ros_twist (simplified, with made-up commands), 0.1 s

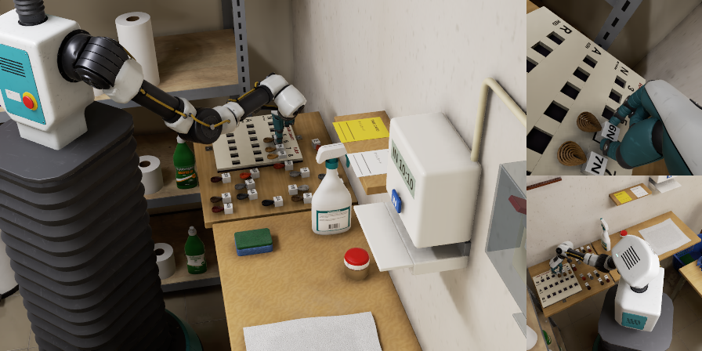R 573 -303 861, 1 8 -100, 77 64 6, 7, tips 15 32 124, 15 64 125, 7 45 62, -10 43 56, -22 42 51. Base. Camera -1058 -1338 2092, 67 46 -58, 53 -85 -5

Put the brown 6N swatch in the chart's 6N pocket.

twist: {linear: {x: -0.001, y: -0.001, z: -0.030}, angular: {x: 0.02, y: 0.03, z: 0.00}}
gripper: {position: 0.000}
thumb: {thumb_x: 0.000, thumb_y: 0.000, thumb_z: 0.000}
index: {index_x: 0.000, index_y: 0.000, index_z: 0.000}
middle: {middle_x: 0.000, middle_y: 0.000, middle_z: 0.000}
ring: {ring_x: 0.000, ring_y: 0.000, ring_z: 0.000}
little: {little_x: 0.000, little_y: 0.000, little_z: 0.000}
cmd_vel: {linear: {x: 0.000, y: 0.000}, angular: {z: 0.00}}
